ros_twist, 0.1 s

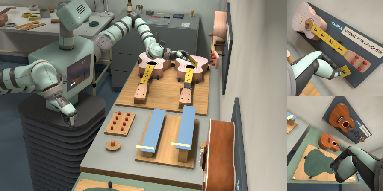R 381 -433 287, 0 0 -100, 97 -25 0, 0, tips 17 37 67, 15 39 104, 5 37 62. L 532 369 260, 89 -43 -14, -44 -90 2, 0, tips 13 -32 105, 14 -41 105, 6 -37 57. Base. Camera 1005 -1164 934, -38 79 -49, 90 44 2

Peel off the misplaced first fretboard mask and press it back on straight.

right_twist: {linear: {x: 0.000, y: 0.000, z: 0.000}, angular: {x: 0.00, y: 0.00, z: 0.00}}
right_gripper: {position: 0.000}
right_thumb: {thumb_x: 0.000, thumb_y: 0.000, thumb_z: 0.000}
right_index: {index_x: 0.000, index_y: 0.000, index_z: 0.000}
right_middle: {middle_x: 0.000, middle_y: 0.000, middle_z: 0.000}
left_twist: {linear: {x: 0.026, y: -0.085, z: 0.053}, angular: {x: -0.34, y: -0.16, z: -0.52}}
left_gripper: {position: 0.000}
left_thumb: {thumb_x: 0.000, thumb_y: 0.000, thumb_z: 0.000}
left_index: {index_x: 0.000, index_y: 0.000, index_z: 0.000}
left_middle: {middle_x: 0.000, middle_y: 0.000, middle_z: 0.000}
cmd_vel: {linear: {x: 0.000, y: 0.000}, angular: {z: 0.00}}
